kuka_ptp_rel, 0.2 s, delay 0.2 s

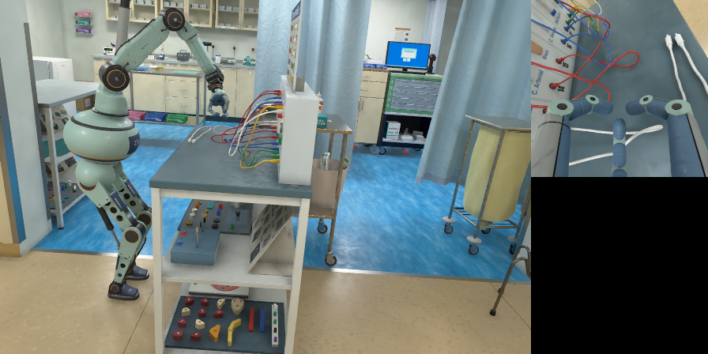R joints -30 32 106 -61 66 -60, 468 65 963, 27 -72 -64, -57 42 -71, 21, tips 0 -19 133, 16 9 132, -16 9 133. Torso joints 274. Base. Camera 667 -1878 1336, 2 94 -33, 100 1 7

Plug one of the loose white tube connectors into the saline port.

PTP_REL {A1 3.49, A2 -3.46, A3 5.77, A4 2.78, A5 -4.74, A6 7.68}
GRIP(20.5)
